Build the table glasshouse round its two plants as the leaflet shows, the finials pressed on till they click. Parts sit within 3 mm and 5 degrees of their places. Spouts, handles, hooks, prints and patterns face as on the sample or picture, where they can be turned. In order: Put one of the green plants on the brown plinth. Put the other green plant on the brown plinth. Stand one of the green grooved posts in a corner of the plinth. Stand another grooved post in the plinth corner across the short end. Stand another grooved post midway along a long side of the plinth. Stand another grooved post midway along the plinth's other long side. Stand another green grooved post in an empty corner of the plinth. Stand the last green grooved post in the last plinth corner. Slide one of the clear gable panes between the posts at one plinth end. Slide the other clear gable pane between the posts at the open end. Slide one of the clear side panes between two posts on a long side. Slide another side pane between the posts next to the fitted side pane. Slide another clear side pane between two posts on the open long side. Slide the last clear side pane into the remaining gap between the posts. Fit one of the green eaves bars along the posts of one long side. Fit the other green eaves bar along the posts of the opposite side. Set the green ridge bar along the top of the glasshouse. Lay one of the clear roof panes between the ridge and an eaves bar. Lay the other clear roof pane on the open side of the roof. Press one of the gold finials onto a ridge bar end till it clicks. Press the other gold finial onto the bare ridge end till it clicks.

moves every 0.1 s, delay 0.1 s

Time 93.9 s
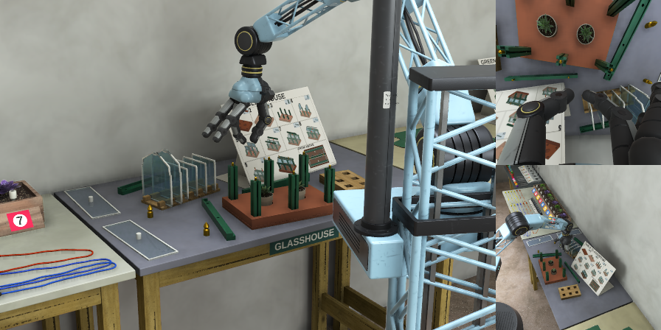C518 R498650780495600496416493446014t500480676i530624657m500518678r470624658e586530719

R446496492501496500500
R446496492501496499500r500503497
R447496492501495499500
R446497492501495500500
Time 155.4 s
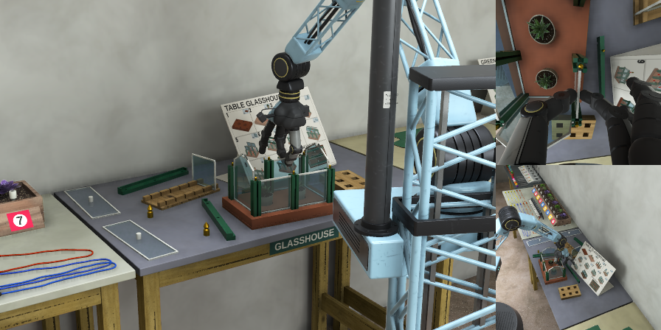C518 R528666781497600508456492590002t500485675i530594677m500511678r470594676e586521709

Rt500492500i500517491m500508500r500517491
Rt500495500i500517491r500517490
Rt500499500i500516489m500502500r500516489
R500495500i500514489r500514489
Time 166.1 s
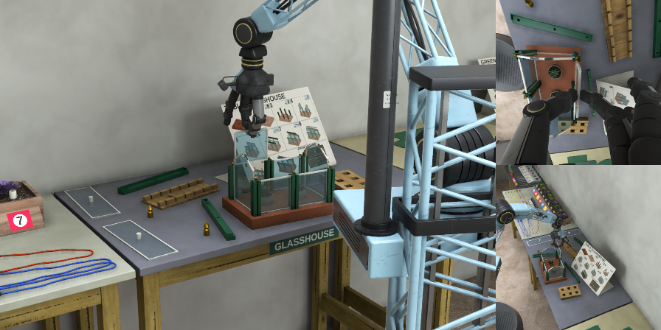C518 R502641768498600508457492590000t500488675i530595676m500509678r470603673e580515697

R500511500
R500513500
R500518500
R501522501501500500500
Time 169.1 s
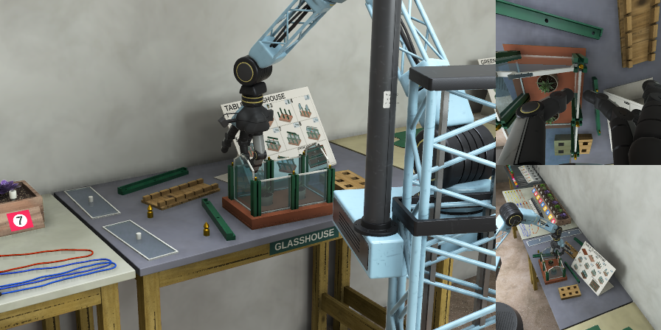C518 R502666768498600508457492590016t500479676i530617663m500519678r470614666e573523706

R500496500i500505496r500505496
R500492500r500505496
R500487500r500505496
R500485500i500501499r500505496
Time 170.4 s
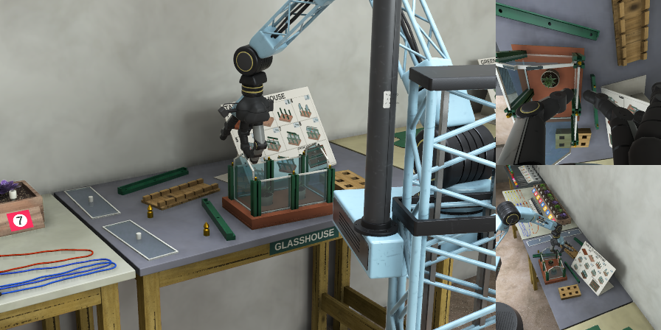C518 R502659768498600508457492590017t500478676i530624658m500518678r470619662e575520703

Rt500487502i500492506m500491497r500492506
Rt500488501i500492506m500492496r500492506
Rt500489500i500492506m500492496r500491506
Rt500490500i500491506m500492496r500491506
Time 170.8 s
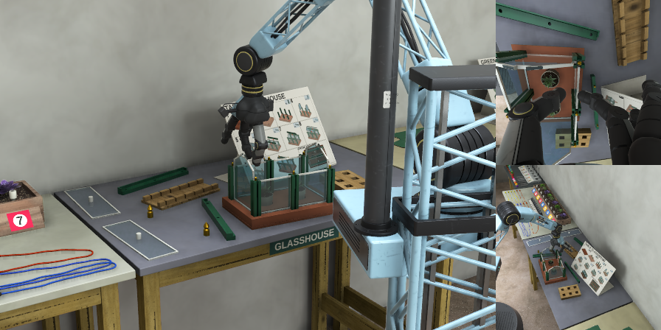C518 R502659768498600508457492590021t500463678i530613666m500507674r470611668e575520703

Rt500490499i500491505m500493496r500491505
Rt500490499i500491505r500491505
Rt500490499i500491505m500497497r500491505
Rt500490499i500491505m500498498r500491504
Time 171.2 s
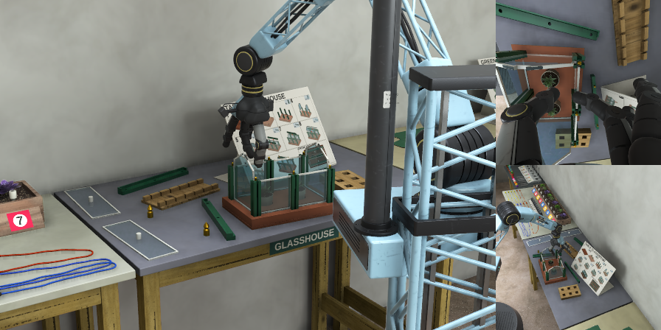C518 R502659768498600508457492590024t500451677i530603673m500498669r470599676e575520703

Ri500491504r500491504
Rt500495499i500491504r500490504
R500499500i500490504r500490504
R500494500i500490504r500490503
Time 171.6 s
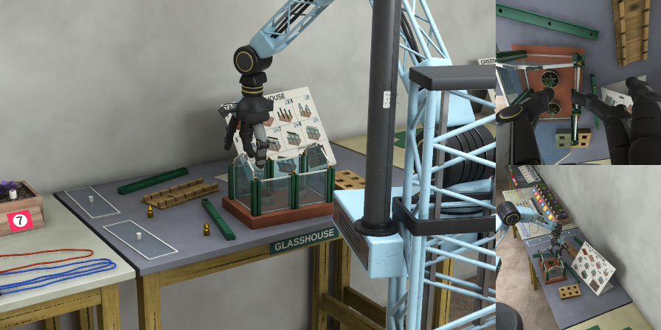C518 R502659768498600508457492590031t500442676i530592678m500497668r470588681e575520703

R500488500i500490503r500490503
R500477500i500490503r500490503
R498468501500499500500i500490503r500490503
R486468504500493499500i500490503r500490502
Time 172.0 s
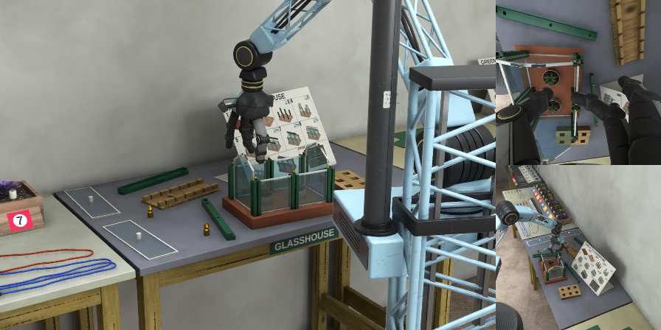C518 R502654768498600508457492590032t500441676i530580682m500497668r470576685e576518701

R473477506499488497500i500490502r500490502
R464493508499484495500i500490502r500490502e483518519
R462505509499482495500i500490502r500490501
R463511507500482496500i500490501r500490501
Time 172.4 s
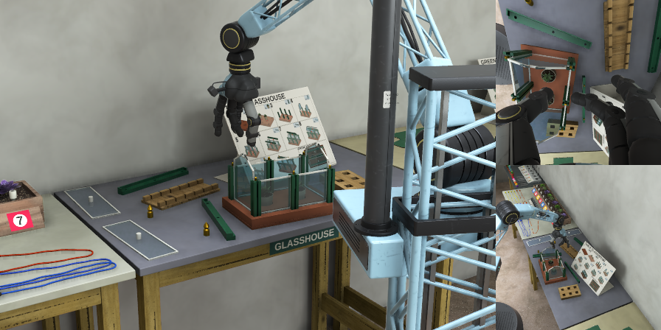C518 R493644770500600508443494582032t500441676i530568685m500497667r470563688e573520703

R464512505500482496500i500490501r500490501
R467511502499482496500i500490501r500490501
R470511500499482497500i500490501r500490500
R474511497499482497500i500490500r500490500
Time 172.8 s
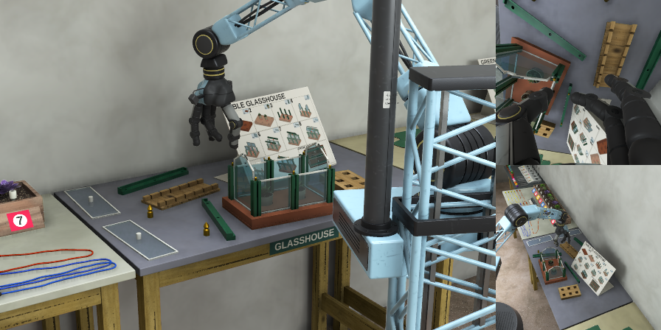C518 R477649772505600507423500564032t500441676i530556687m500497667r470551689e563531711

R476511493499482496500i500490500r500490500
R480511491499482496500i500490500r500490500
R484511488499482497500i500490500r500490499
R490510483498482497500i500490499r500490499
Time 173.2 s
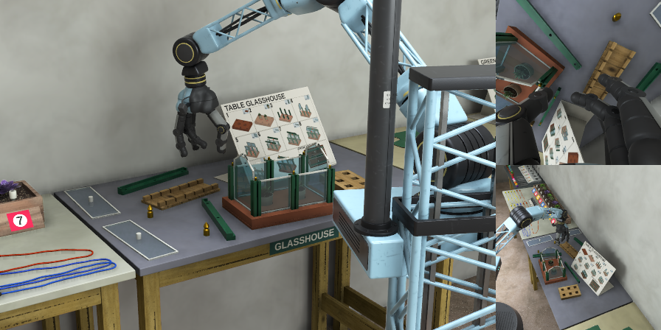C518 R467654770509599507409506541032t500441676i530544687m500497667r470539689e554539715

R493510479498482496500i500490499r500490499
R498511473498482496500i500490499r500490499
R504511468497482496500i500490499r500491498
R510510464497482496500i500490498r500493499
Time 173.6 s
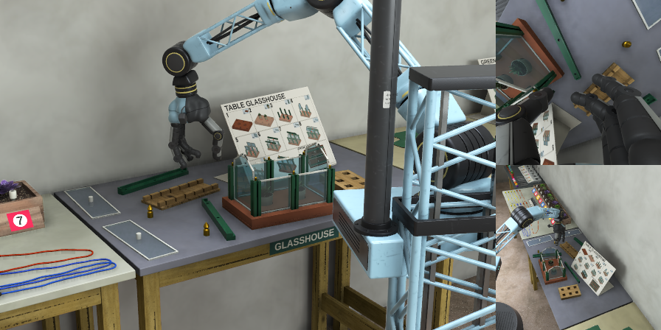C518 R464658761513599507402512514032t500441676i530532686m500497667r470527688e551541714

R511511462497482497500i500490498r500495499
R512512461497482496500i500490498r500496499e506492496
R512514462496483496500i500491498
R510526470496487497500i500492498r500498499
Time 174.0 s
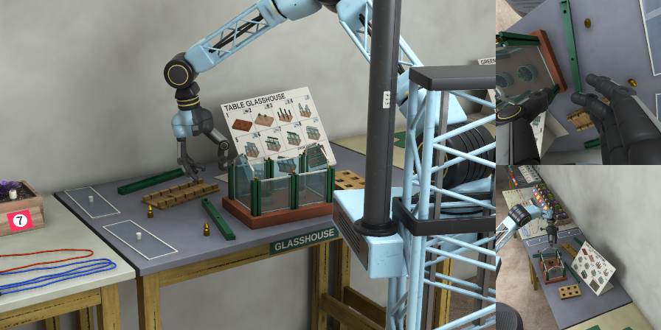C518 R469663745516598507402517487032t500441676i530520684m500497667r470520686e553537712

R506536478497491498500i500495498r500498499
R504538489499495499500i500496498r500498499
R502532497r500498499
R500521499i500497498r500498499
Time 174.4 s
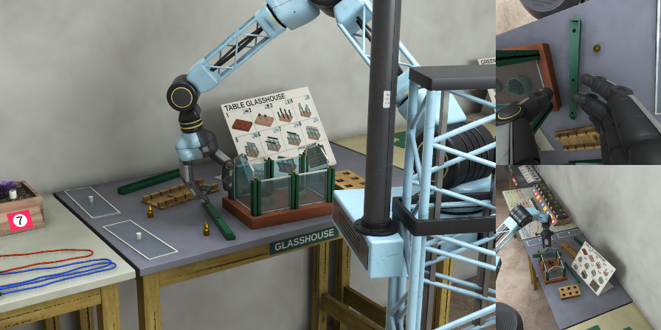C518 R472677735519598506406520472032t500441676i530512682m500497667r470517685e550540713

R500513500r500498499
R500505500i500497498r500498499
Rr500498499
Ri500498498r500498499
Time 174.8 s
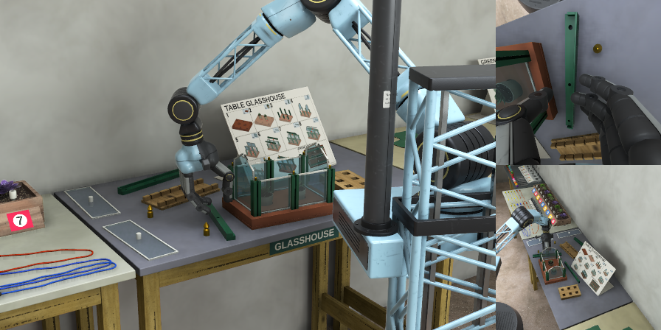C518 R472683735519598506406520472032t500441676i530509680m500497667r470515684e548543715

Ri500498498r500498499
Ri500498498r500498499
Ri500497498r500498499
Ri500497498r500498499
Ri500497498r500498499
Ri500498498r500502499
Ri500498498r500499499
Ri500498498r500498498
Ri500498498r500496498
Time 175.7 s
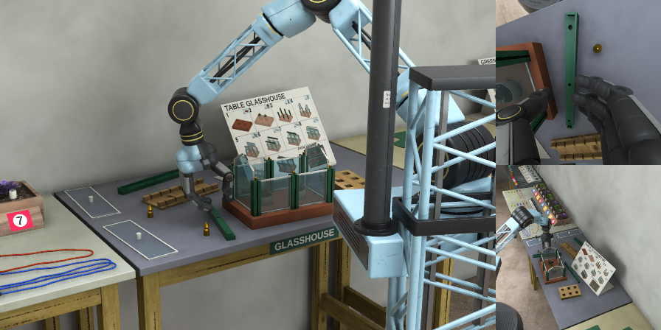C518 R472683735519598506406519472032t500441676i530502673m500497667r470510680e548543714

Ri500498498
Ri500498498r500497498
Ri500498498
Ri500498498r500498498
Ri500498498r500498498
Ri500498498r500498498
Ri500498498r500497498
Ri500498498r500497498
Ri500499498r500497498
Rr500498498
Rr500498498
Rr500498498
Rr500498498
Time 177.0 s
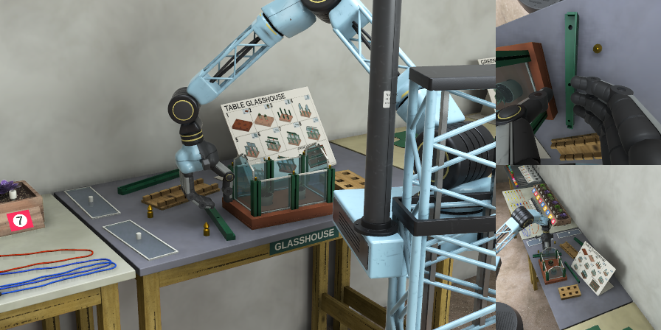C518 R472683735519598506406519472032t500441676i530496667m500497667r470500672e548543714

Rr500498498
Rr500498498
Rr500498498
Rr500498498
Rr500499498
Rr500499498
Rr500499498
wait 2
R501505500
R501510500
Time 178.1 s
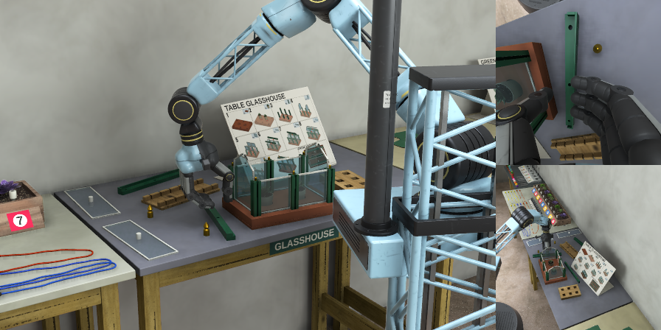C518 R472683735519598506406519472032t500441676i530496667m500497667r470496667e548543714

R500516500
R500518500
R500518500
R501517500
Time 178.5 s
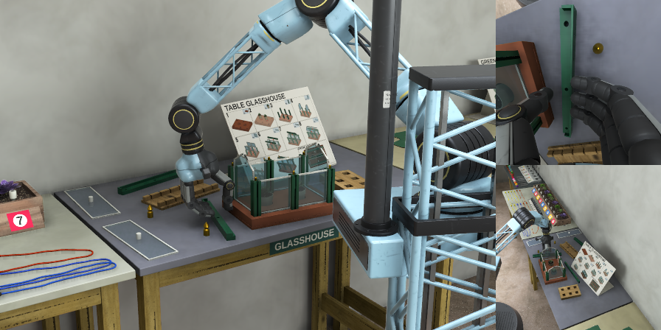C518 R472690735519598506406520472032t500441676i530496667m500497667r470496667e546546716

R500513500
R500509500
R500504500
hold
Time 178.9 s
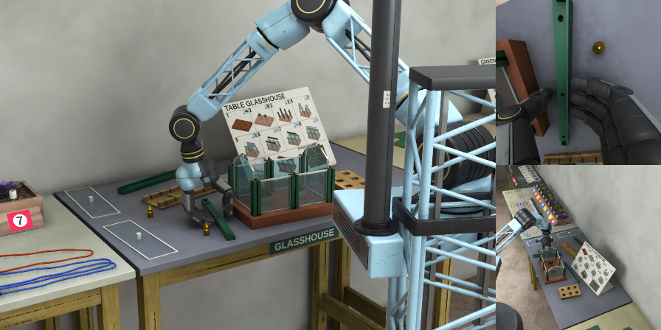C518 R472695735519598506406520472032t500441676i530496667m500497667r470496667e544550717

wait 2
Rt500512500
hold
Rt500512500
Rt500511500
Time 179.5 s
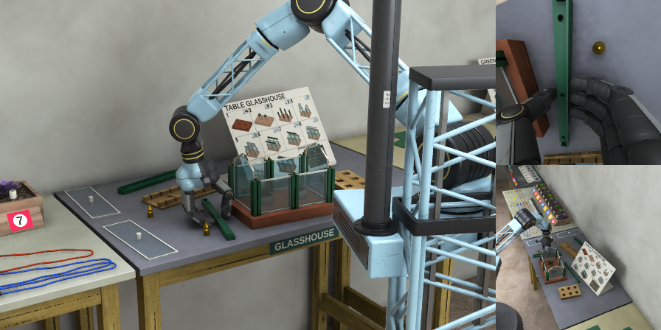C518 R472695735519598506406519472024t500450676i530496667m500497667r470496667e544550717

Rt500511499
Rt500511499
Rt500511499i500498500m500498499r500498500
Rt500511498m500497498r500497499
Ri500496499m500495497r500496498
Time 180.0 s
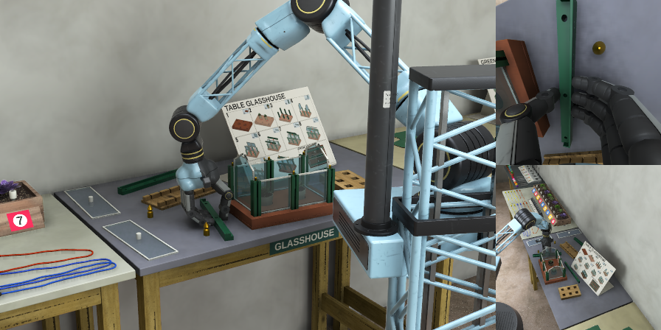C518 R472695735519598506406520472019t500455676i530497668m500498668r470497668e544550717

Rr500495497
Ri500495498m500494497
hold
hold
R501496500
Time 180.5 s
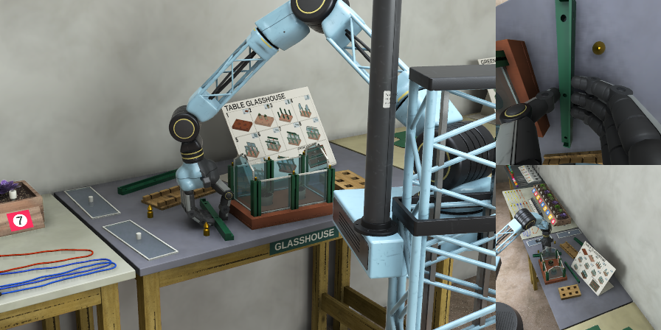C518 R472695735519598506406520472018t500455676i530496668m500496667r470497667e544550717

R501489500
R500476500e511489498
R500465500
R500455501
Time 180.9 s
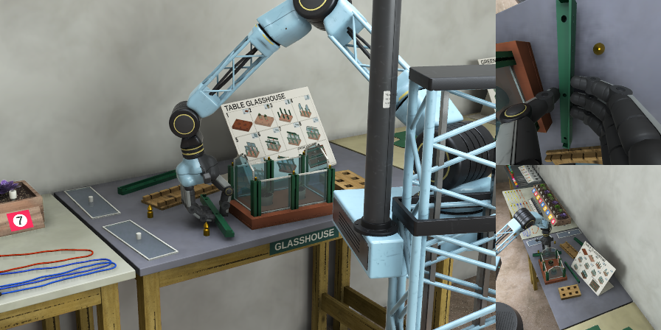C518 R472690735519598506406519472018t500455676i530496668m500496667r470496667e546547716

R500449500
R501446500499501500500
R504446503499503500500
R508449509500507501500
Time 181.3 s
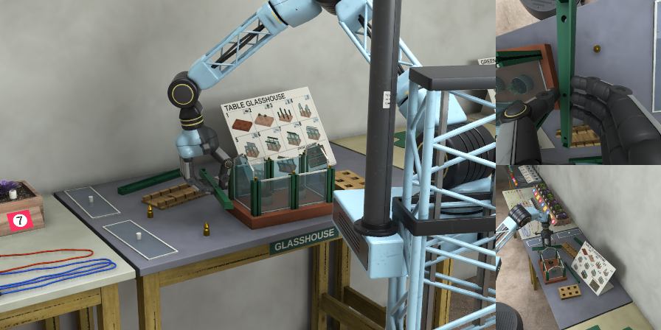C518 R472670735518598506406519472018t500455676i530496668m500496667r470496667e553537711

R512453514500512501500
R516463518500516501500
R518475520499518501500
R519484521499518501500
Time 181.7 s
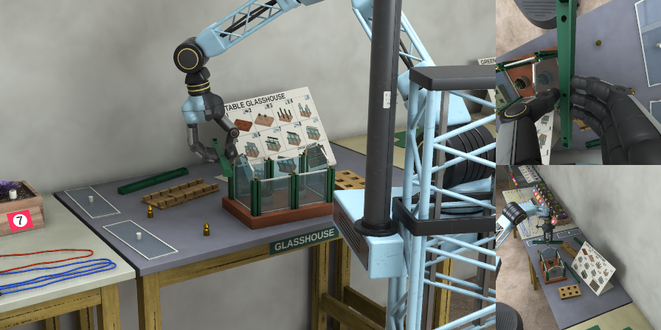C518 R477650740517599503402517488018t500455676i530496668m500496667r470496667e562528706

R519489521500518501500
R519493521500518501500e513497504
R519495520500518501500e512499505
R520498521499518500500
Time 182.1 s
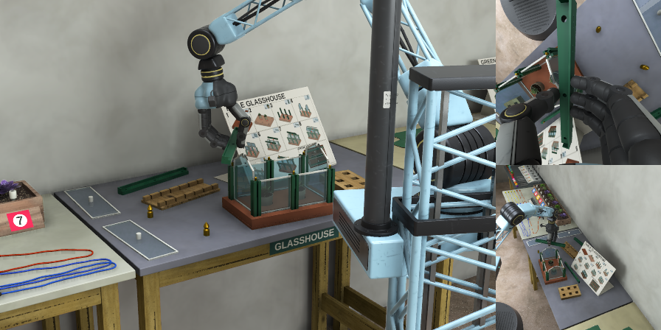C518 R485645749515599498402515514018t500455676i530496668m500496667r470496667e568525707

R519499520499518500500
R519500520500518500500
R519499520500518500500
R519499520499518500500
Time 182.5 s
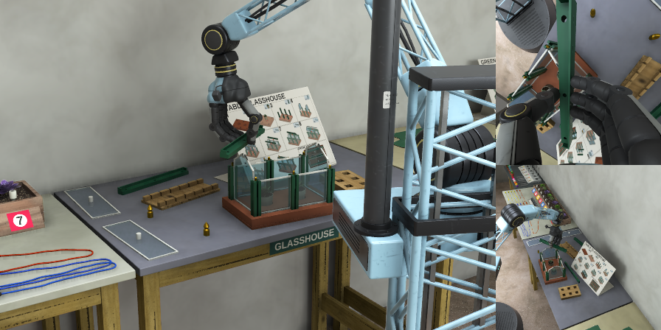C518 R493644758513599494410515540018t500455676i530496668m500496667r470496667e572525709

R519500521499518499500
R519502521499518499500
R519502520499518499500
R519504520499518499500
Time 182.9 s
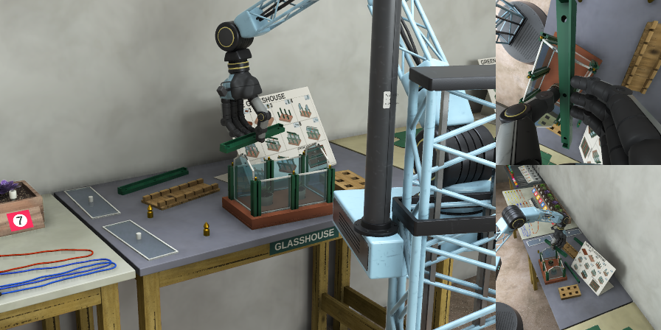C518 R500644766512599489424516563018t500455676i530496668m500496667r470496667e575526711

R519505520499518499500
R518509519499517499500
R517512519499516499500
R514516516499513499500
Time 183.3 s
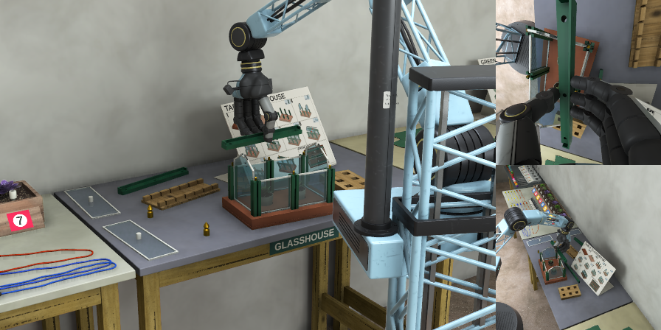C518 R508647775510598484443518580018t500455676i530496668m500496667r470496667e577528715

R510517511500510499500
R506516505500506499500
R503511502
hold
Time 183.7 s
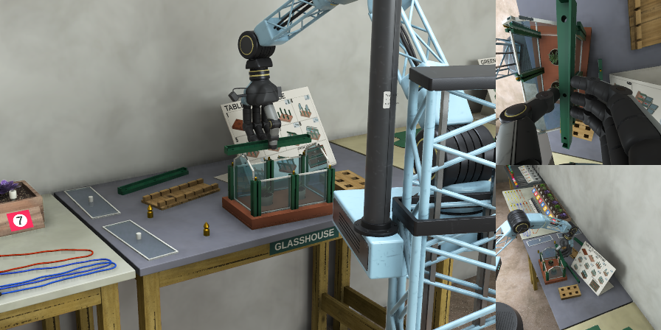C518 R513654780508598482457520588018t500455676i530496668m500496667r470496667e577532719

R500501500
hold
hold
hold
R500500500498500499500
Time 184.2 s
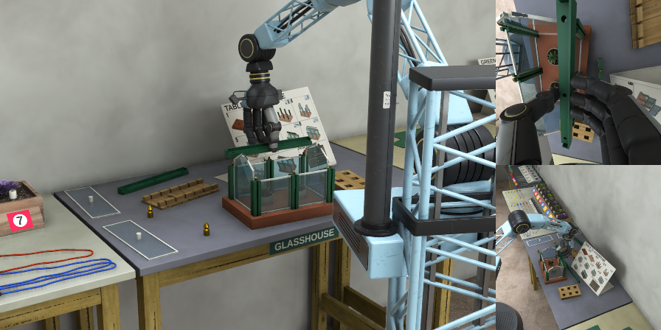C518 R513655780509598482457520588018t500455676i530496668m500496667r470496667e577532719

R500501500496500499500
R499503501495501498500
R499503501495501498500
R499504500
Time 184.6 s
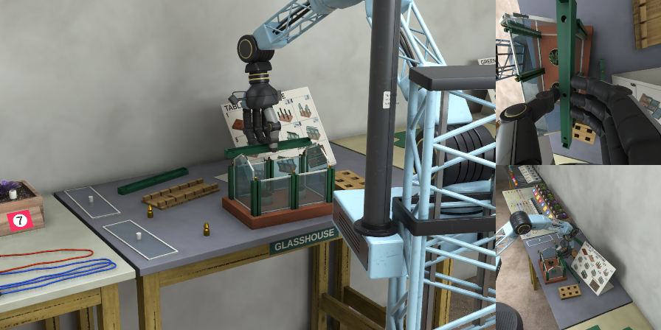C518 R513656780510597478458525587018t500455676i530496668m500496667r470496667e576535722

R500506500498500499500
R501506500
R501508501
R501509500
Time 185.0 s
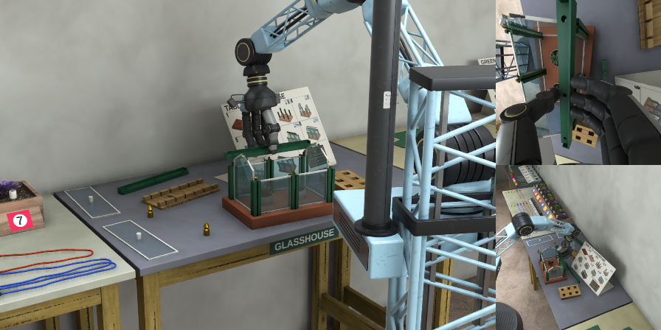C518 R512658780512596474459528586018t500455676i530496668m500496667r470496667e574538724

R500510500
R500510500
R500508501
R500504501
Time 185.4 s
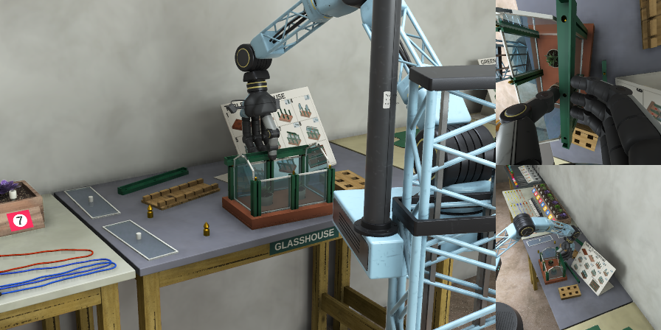C518 R512663780512596474459529586018t500455676i530496668m500496667r470496667e574540725

hold
hold
R500501500t500488500i500502500m500502500r500501501
Ri500503500m500503501r500502502
Rt500489500r500503502
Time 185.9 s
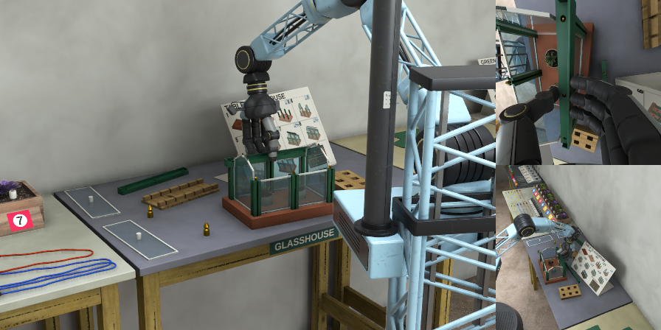C518 R512663781512596474459529586019t500453676i530495667m500495667r470495666e573540726

Rt500489500i500501500m500501501r500502501
Rt500495500i500499500m500499500r500500499
Rt500498500r500499499
Rt500501500
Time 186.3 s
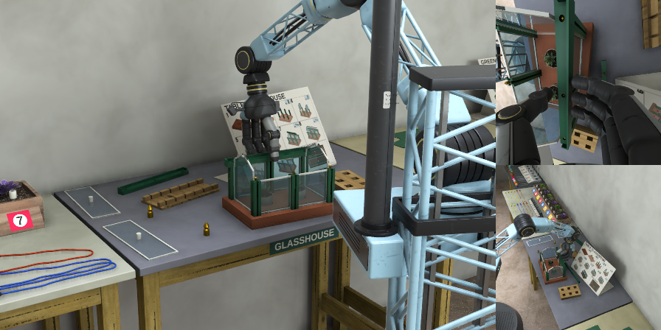C518 R512664781512596474459528586034t500440676i530497667m500497667r470497667e573540726

Rr500499500
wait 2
R500495501
R499488502
R499476502
R498467501501502500500
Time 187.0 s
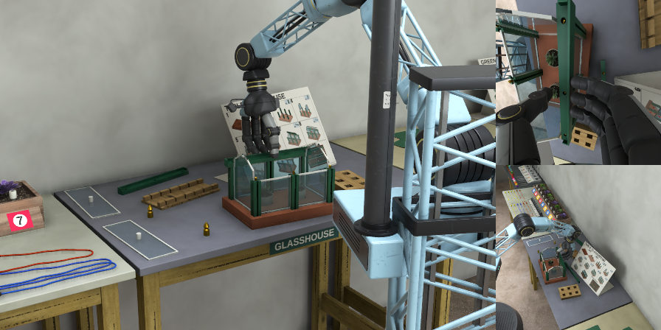C518 R512660781512596474459528586033t500440676i530496667m500496667r470496667e574539725

R491472500502508499500e500490491
R482484499504514498500e493495493
R477495499504518497500
R477499499504518498500
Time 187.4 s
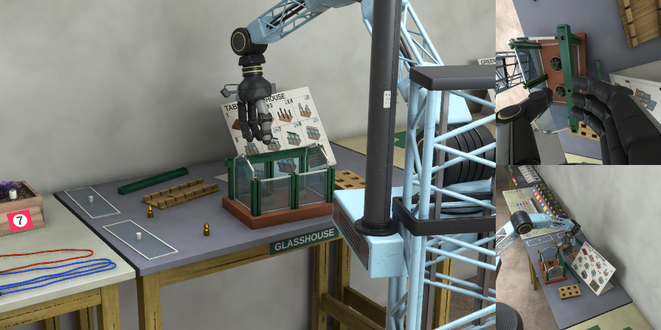C518 R507651781510597477472525593033t500440676i530496667m500496667r470496667e573535722

R479502500504518498500
R479504500504518498500
R478505499505519498500
R478505499505519499500
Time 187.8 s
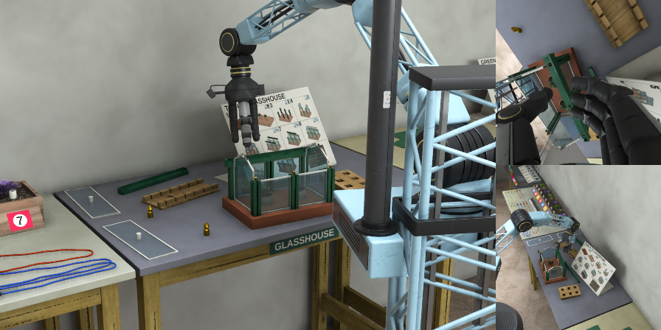C518 R497652781507598480499520598033t500440676i530496667m500496667r470496667e567537719

R479506500504518499500
R479506500504518499500
R479507500504518499500
R478506500504519500500
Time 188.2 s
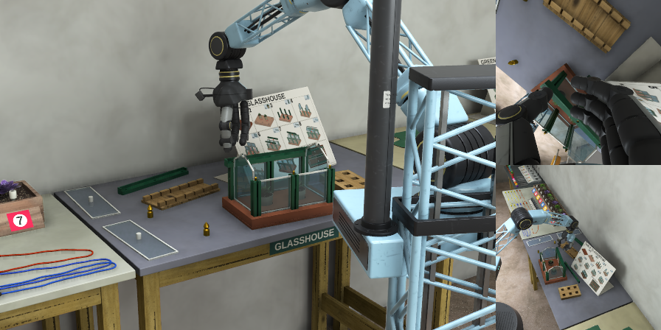C518 R488654781505599485527514595033t500440676i530496667m500496667r470496667e560538717

R479507501503519500500
R480507502503518500500
R480507502503518500500
R480507504504519500500
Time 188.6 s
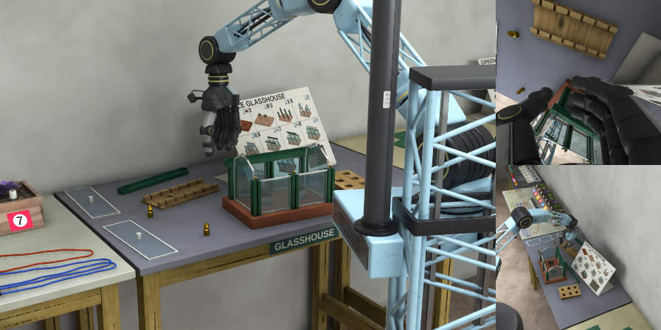C518 R479657782502599488552509585033t500440676i530496667m500496667r470496667e553541715

R480507505503519500500
R481507505503518500500
R481506506503518501500
R481507506503519501500
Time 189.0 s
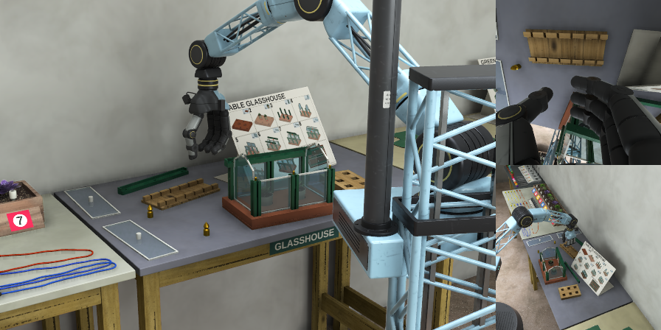C518 R470661784499600492574506567033t500440676i530496667m500496667r470496667e546544714

R482507507503519501500
R483507507502517501500
R490503505502510501500
R497502502501504501500
